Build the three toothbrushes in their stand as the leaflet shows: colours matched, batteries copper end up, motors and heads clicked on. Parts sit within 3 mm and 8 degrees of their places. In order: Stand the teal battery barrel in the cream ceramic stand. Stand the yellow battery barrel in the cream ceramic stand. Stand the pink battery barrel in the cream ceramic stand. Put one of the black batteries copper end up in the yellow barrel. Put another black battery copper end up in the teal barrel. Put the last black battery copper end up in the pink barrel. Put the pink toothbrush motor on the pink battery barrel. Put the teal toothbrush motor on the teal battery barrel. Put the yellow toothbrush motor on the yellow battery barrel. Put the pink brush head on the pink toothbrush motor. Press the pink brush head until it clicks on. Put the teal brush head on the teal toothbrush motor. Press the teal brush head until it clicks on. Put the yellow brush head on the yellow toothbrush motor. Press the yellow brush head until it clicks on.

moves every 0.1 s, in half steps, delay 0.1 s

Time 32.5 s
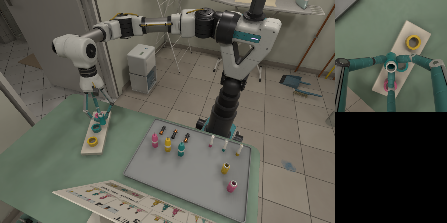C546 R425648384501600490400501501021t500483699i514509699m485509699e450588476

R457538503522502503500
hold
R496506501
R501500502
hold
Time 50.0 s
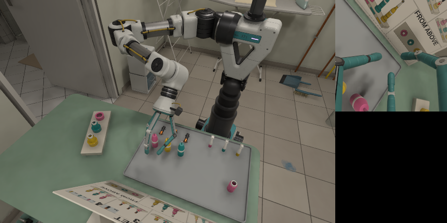C546 R492646341473571435404474511044t500472699i525514699m476514699e452588453

R636498453507492477500
R634496451516492475500e538500392
R634496451523492474500
R635496448532494475500
R633498447537494476500
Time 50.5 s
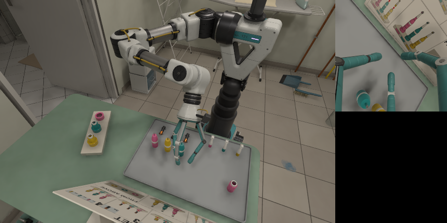C546 R520647332489581443401489505044t500472699i525514699m476514699e460588430

R631498446542496480500
R626498447546496484500
R620500449547498489500
R614504451548498490500
R608512454549500495500
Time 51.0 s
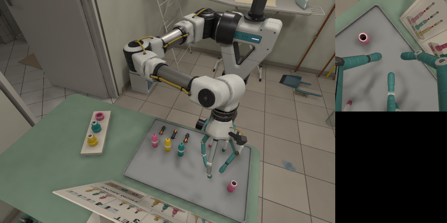C546 R545648323499596472400499501044t500472699i525514699m476514699e481587403

R602520458548500496500
R584534468540500499500
R561540478531500501500
R534534489518500501500
hold
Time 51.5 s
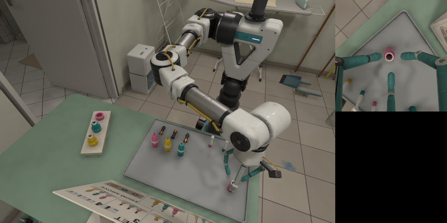C546 R560655318500600499400500501044t500472699i525514699m476514699e503588388

hold
R503500500
hold
hold
R503520500
R502542499t500503500i498499500m502499500
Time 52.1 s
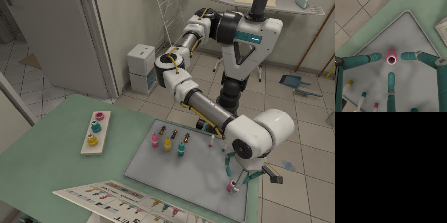C546 R561657318500600500400500501044t500472699i525514699m476514699e504589387

R502552499t500503499i496498499m503498499
R502544499t500507499i491495498m509495498
R503528500t500501500i499500500m500499500
Rt500504499i496497499m504497499
Rt500497501i503501501m497502501
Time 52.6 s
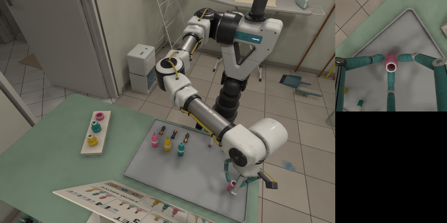C546 R561665318500600500400500501032t500477699i519511699m480511698e505593387

Rt500501501i500500501m500500501
Rt500503501i498499501m502499501
hold
Rt500505500i496498500m504498500
Rt500505500i496498500m504498500
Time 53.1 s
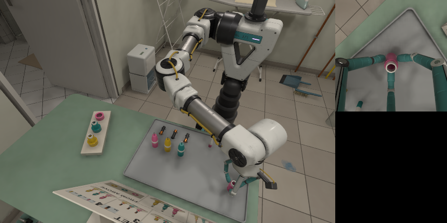C546 R561665318500600499400500501026t500481700i517510699m483510699e505593388

Rt500505500i496498500
Rt500503499i497498499m503498499
Rt500507497i491494496m509494496
Rt500511496i485491494m515491494
Rt500512496i485491494m515491494
hold
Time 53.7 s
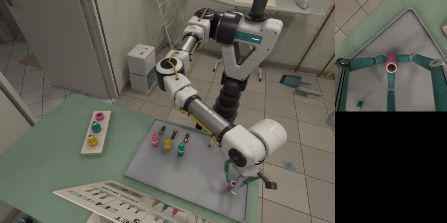C546 R561665318500600499400500501021t500484699i515509699m485509699e505593388

hold
R501472504496500501500
R495444509489500499500
R477418523476500498500
R457410536463500498500
R432420553456500502500
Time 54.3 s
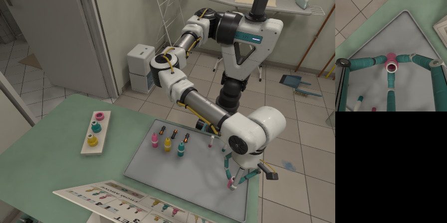C546 R558655320501599489400501501021t500484699i515509699m485509699e495588392

R412436566451500503500
R399454576451500505500
R392466582453500508500
R390474583457502513500
R388480585460502516500
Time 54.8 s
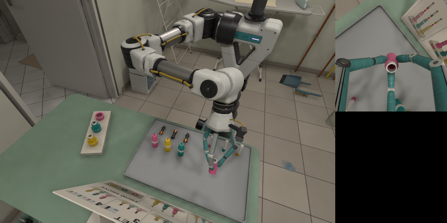C546 R537645332497590456400497502021t500484699i515509699m485509699e468585417

R388484585464504518500
R387488583469504522500
R389490582474506522500
R387490580480506526500
R386490579485508527500
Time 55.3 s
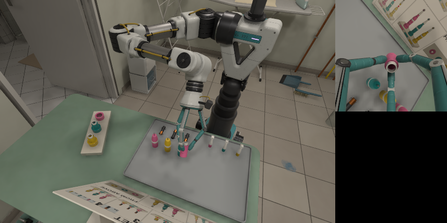C546 R512641347484576437401484507021t500484699i515509699m485509699e454585446

R385490577492508526500
R387492576500510526500
R385492574506510523500
R385492574513510520500e494482616
R383492574518510516500e500482614
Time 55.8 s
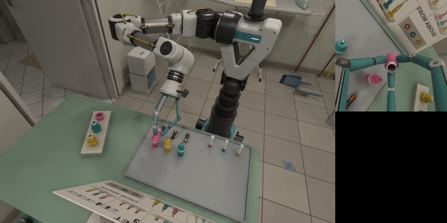C546 R487640362468571438406468512021t500484699i515509699m485509699e450583471

R383492574523510513500e506482605
R383494571527510509500e507486596
R382494569531508504500
R380494568536506497500
R379494569538506490500
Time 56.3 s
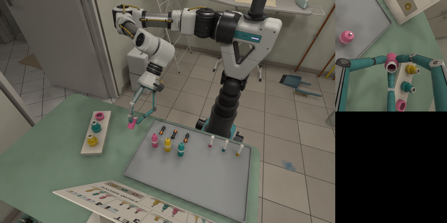C546 R462640377460579454409461511021t500484699i515509699m485509699e451580489

R379496569539506485500
R376498569540504479500
R376500569539504475500
R378504568537502469500
R382512564534502466500
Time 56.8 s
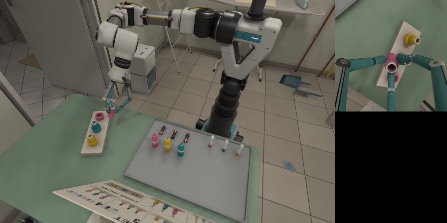C546 R437641392472594479404472504021t500484699i515509699m485509699e452580496

R389526559532500463500i484492494
R399540553529500462500e492504463
R424556542523500467500
R450560527516500475500
R475544514509500485500
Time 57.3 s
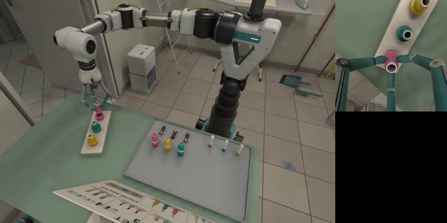C546 R420650403497600498400497501021t500484699i514509699m485509699e451581490

R492524506505500494500
hold
hold
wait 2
R503502500
R501506502498500501500
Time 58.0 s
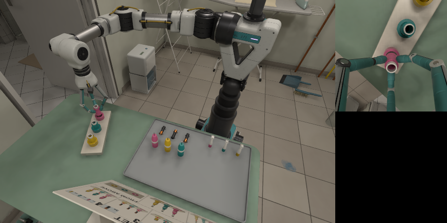C546 R418654404500600500400500501021t500484699i514509699m485509699e450582488

R501508502
R502508503i485491494m515492494
R504508502
R504512502
R503516500
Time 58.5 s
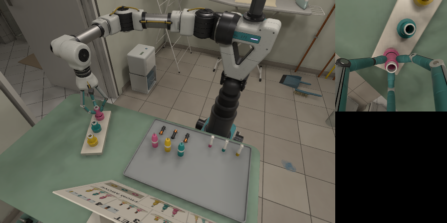C546 R418656404499600499400499501021t500484699i515509699m485509699e450583488

R503520500
R503522500
R503520500
R503514500
hold
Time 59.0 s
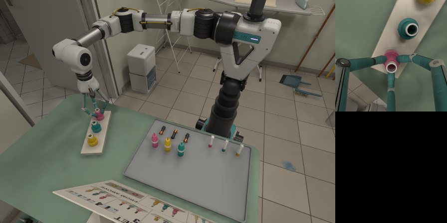C546 R418661404499600500400499501021t500484699i515509699m485509699e450584488

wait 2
Rt500508497i489493496m511494496
Rt500503499i496498499m504498499
R503496500t500499500i501500500m499500500
Rt500499500i501501500m499501500
Rt500498500i501501500m499501500
Rt500498500i502501500m498501500
Rt500494500i505502500m495502500
Rt500491500i507504500m493504500
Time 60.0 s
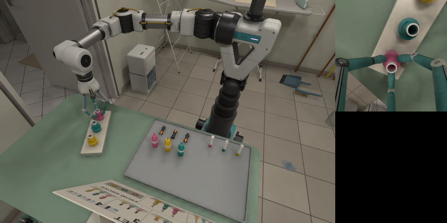C546 R418661404499600499400499501028t500481699i518511699m482511699e450584488

Rm495503500
hold
hold
Ri501500500
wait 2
R503468500
R507440499500502503500t500502500i498499500m501499500
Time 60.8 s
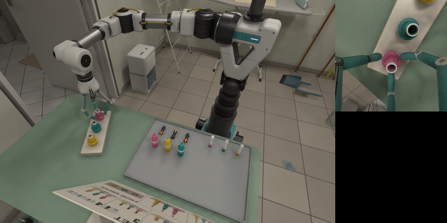C546 R418661404499600499400499501043t500472699i525514699m476514699e450584488

R533424494495512509500t500501500i497498500m502498500
R564430488489526516500t500506499i492495498m508495498
R594450480485534519500t500499500i500500501m499500500
R610468475480540520500t500504499i495497499m504498499
R620484472476540518500t500499501i502501501m498501501
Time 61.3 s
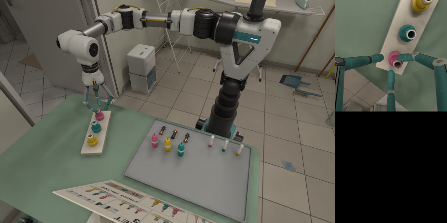C546 R427649401490599494401491515035t500475699i520512699m479512698e451581494

R626492470474542515500t500503500i495497499m505498500
R628496469473542511500t500499501i503502501m498501501e503496513
R632500468472542507500e499496496
R634502467473542501500e496496482
R634504467474542495500
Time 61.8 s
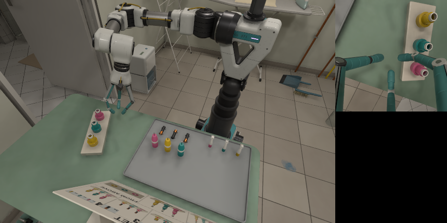C546 R451648394477596481411487544035t500476699i521512700m479512699e452581494

R634502467476544488500
R635504465476544483500
R634506464481544479500
R633506462486542475500e492504418
R631506463493542472500e495504402
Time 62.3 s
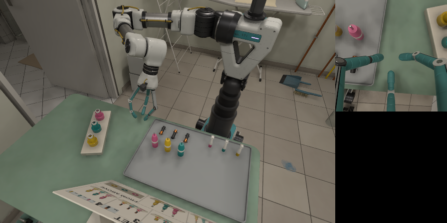C546 R478649387478594473428503570036t500476699i521512700m479512699e450582481

R629508463499542470500e499504394
R623510462505542471500
R620512462511542471500
R619516463515542473500
R616520463519542475500
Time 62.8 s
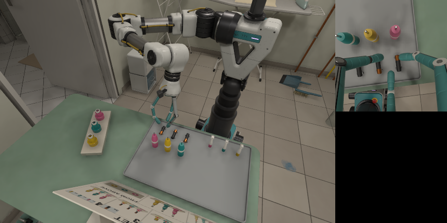C546 R504652380490597479453514587036t500476699i521512700m479512699e451584456

R611530464522540480500
R601542467525540483500
R576556474523534490500e535534409
R549564485519526492500e525534445
R522548493510516497500
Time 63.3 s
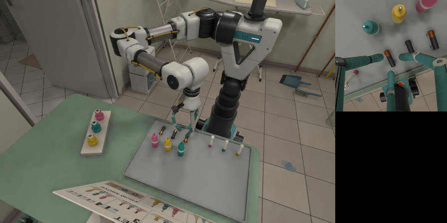C546 R524660374499600497480503598036t500476699i521512700m479512699e459590434

hold
hold
R503500500
hold
R503498500500500500500
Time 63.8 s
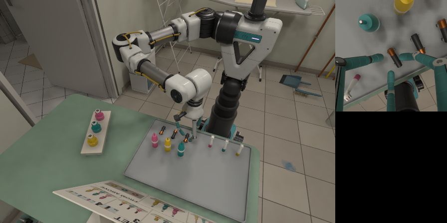C546 R525665374500600500485500599036t500476699i521512700m479512699e459591433

R503506500
R503518500
R503528500
R501534502
R501528502
R501518502
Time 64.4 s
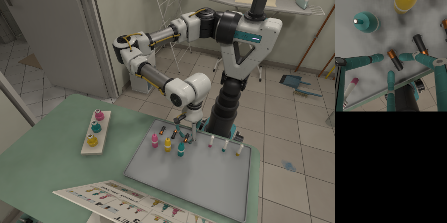C546 R525670374500600500485500599036t500476699i521512700m479512699e460594433

hold
hold
Rt500505500i495497500m504498500
hold
Rt500505500m504498500
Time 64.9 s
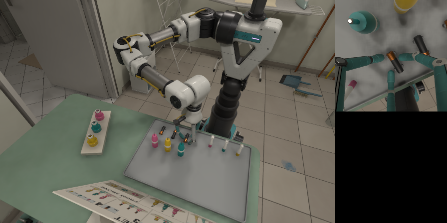C546 R525671374500600500485500599028t500480699i518510700m482510699e460595433

Rt500505500i496497500m504498500
Rt500505500i499500500
Rt500505500m504498500
Rt500505500
Rt500505500m503498501
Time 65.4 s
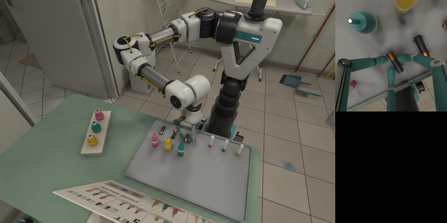C546 R525671374500600500485500599020t500486700i518511700m487507699e460595433

Rt500506500m503498501
Rt500506500m504498500
Rt500507499m505497499
R501500502t500507499m505497499
Rt500505500m504497500
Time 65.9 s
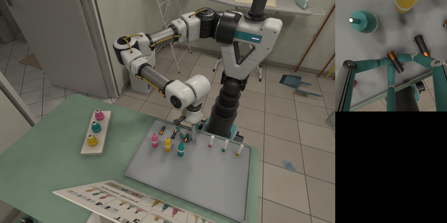C546 R525671374500600500485500599011t500494700i518510700m493504699e460595433

Rt500501500m504498500
Rm505497500
Rt500505498i493495498m505497498
Rt500510496i488493496m510494495
Rt500511496i487493496m511494495
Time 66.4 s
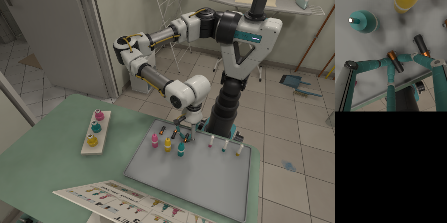C546 R525671374500600500485500599008t500495700i517511700m495503700e460595433

Ri488493496m511494495
hold
hold
R501470502496500498500
R498440504490500497500
R483406511479500496500i488492496
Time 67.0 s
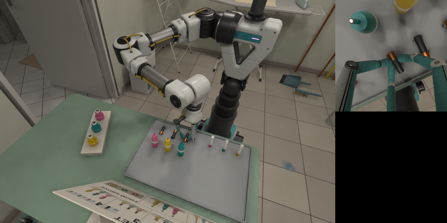C546 R525668374501600498485502599007t500496699i517511700m495503699e459593434

R464392518469500496500
R430402521462500494500
R405420521458500495500
R388444519454500496500
R384460514452500497500
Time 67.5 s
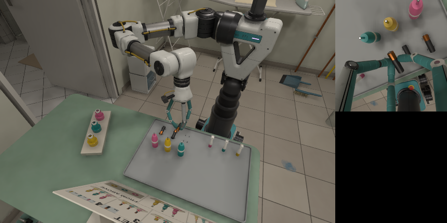C546 R511650375504596473486527595007t500496699i517511700m495503699e450587462

R387472512450500498500
R392478508452502500500
R397484507451502503500
R400486505450502504500
R400488505451502505500
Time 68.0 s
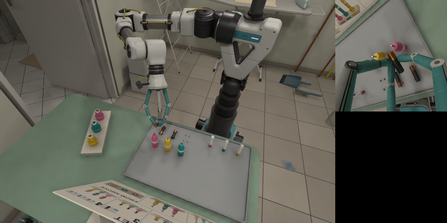C546 R489645375505582443487558581007t500496699i517511700m495503699e453586498

R400490502449504507500
R399492500451504508500
R398494499451506513500
R395494498452508517500
R392496495454510518500
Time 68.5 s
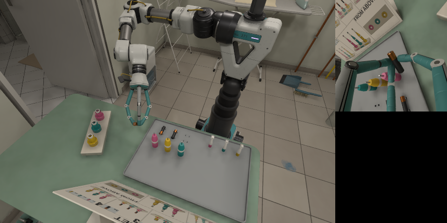C546 R468643373499558419484580558007t500496699i517511700m495503699e460582518

R388498493456512522500
R386498490460514526500
R381500487463516531500
R381502484469520535500
R381510481475524537500
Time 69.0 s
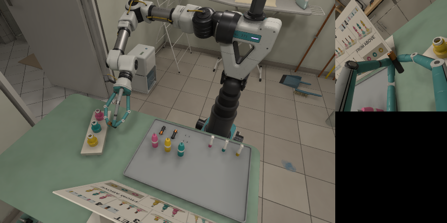C546 R443641369484533407473589536007t500496699i517511700m495503699e461583519

R383518480480528539500
R402530482484524535500
R433542486488520527500
R465534491494512518500
hold
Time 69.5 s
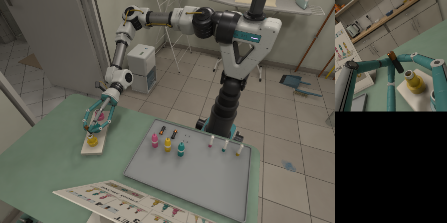C546 R423647366465517408460586531007t500496699i517511700m495503699e457591511

hold
R503498498498502501500
hold
R504496499
hold
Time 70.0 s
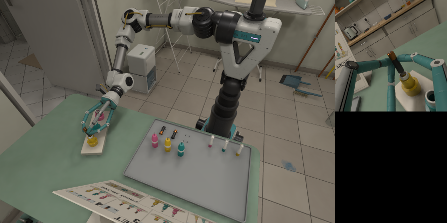C546 R422648366464516408459586531007t500496699i517511700m495503699e457592510

R506498501
R504504499501500502500
R504508499
R504508499
R504506499501500502500
hold
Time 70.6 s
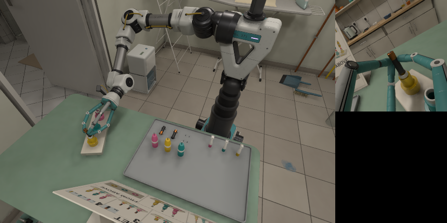C546 R422649366464516408458585532007t500496699i517511700m495503699e457592509

R503500498
R502500496
R502502499494500502500
R504508502487500505500
R506510505483500508500
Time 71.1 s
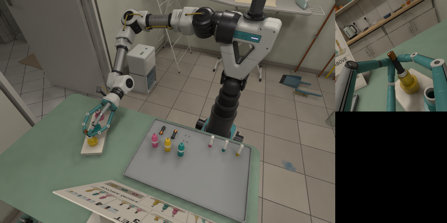C546 R422650365463515408458585531007t500496699i517511700m495503699e457593508

hold
hold
hold
hold
hold
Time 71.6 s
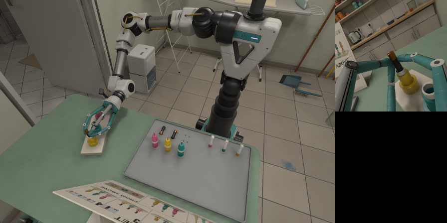C546 R422651366463508407455586525007t500496699i517511700m495503699e456595507

R504504502496500501500
R504510502492500503500t500507497i491494497m508495496
R504510502t500502499i497498499m503498499
R504506502t500499500i501500500m499500500
Rt500499500i501501500m499501500
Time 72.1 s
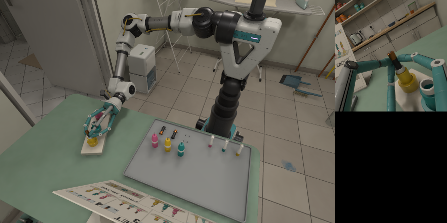C546 R422653366463505407454586523010t500495700i518511700m494503700e456597506

Rt500498500i501501500m499501500
R503496500t500498500i502501500m498501500
Rt500493500i505502500m494503500
Rt500486500i509504500m489506500
Ri506503500
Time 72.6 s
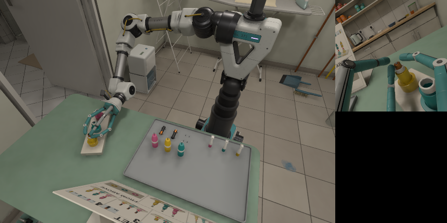C546 R422653366463505407454586522026t500486700i524515700m487507700e456597506

Rt500493500i502501500m494503500
Ri498498500
Ri497498500
R504494499i496498500
R506490501i496498500
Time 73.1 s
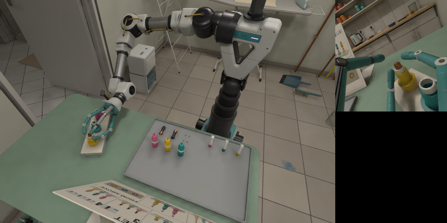C546 R422653366463505407454586523034t500479700i524514700m482510700e456597506

R507488499i496498500
R507486499i496498500
R506486498i497498500
hold
hold
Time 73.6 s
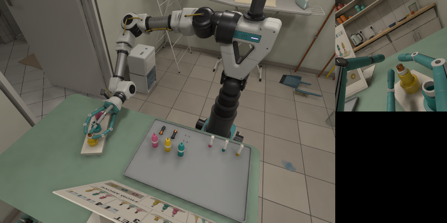C546 R423651366463505407454586523030t500479700i519511700m482510700e456596506

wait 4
R506496501
hold
hold
R503496500
hold
hold
R504470499503500498500t500497500i503501500m497502500
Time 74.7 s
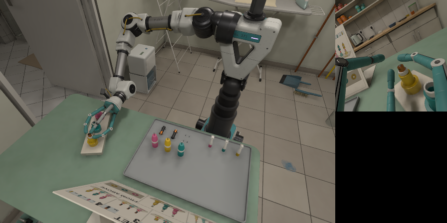C546 R423651366463505407454586523030t500479700i518511700m482510700e456596507

R505444496509500495500
R507426489519502492500i502501500
R513424485528502491500
R526432478531500488500
R538444478531498488500
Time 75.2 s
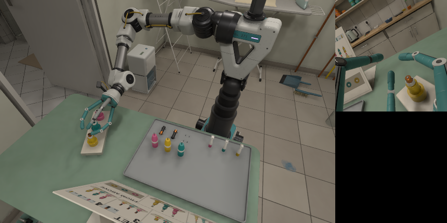C546 R424640364463519409459584534036t500476700i521512700m479512700e457590511

R547456479529498488500
R554468481530500487500
R560478486533500487500
R568488490537500486500
R576496497542500482500
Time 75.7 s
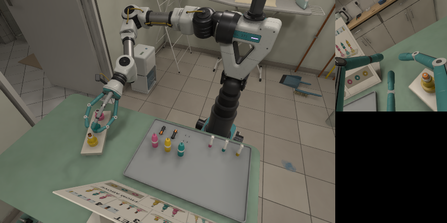C546 R434634361466540415466579551036t500476700i521512700m479512700e457588511

R582500502545498480500
R586502506547498479500
R589502510548496477500e481482449
R588502512548496477500
R585502515548496477500
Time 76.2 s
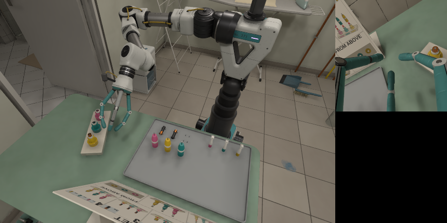C546 R450637362475568432475564573036t500476700i521512700m479512700e454586502

R585504518547498476500
R583504519547498476500
R586508522547498476500
R588510525547496476500
R595516530547496476500
